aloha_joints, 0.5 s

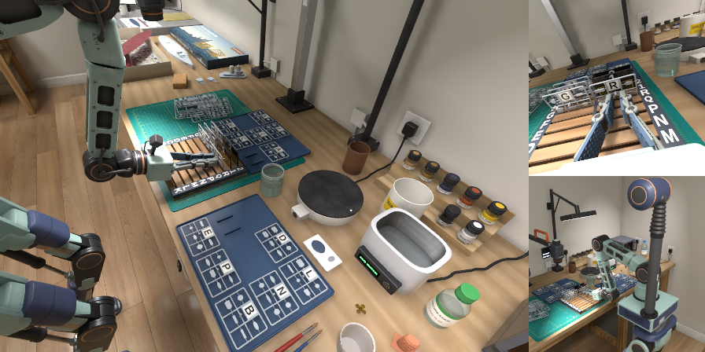R joints 0 72 -3 129 -1 -93 2, 556 -14 825, 95 0 -31, 0 -100 1, 14. Torso joints 398. Base. Camera 357 -608 1338, 41 60 -68, 85 -52 6
[-0.008, 1.256, -0.052, 2.251, -0.024, -1.617, 0.035, 0.10, 0.398, 0.000, 0.000, 0.000]

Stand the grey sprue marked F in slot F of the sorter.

[-0.021, 1.078, -0.055, 2.361, -0.016, -1.408, 0.031, 0.10, 0.398, 0.000, 0.000, 0.000]
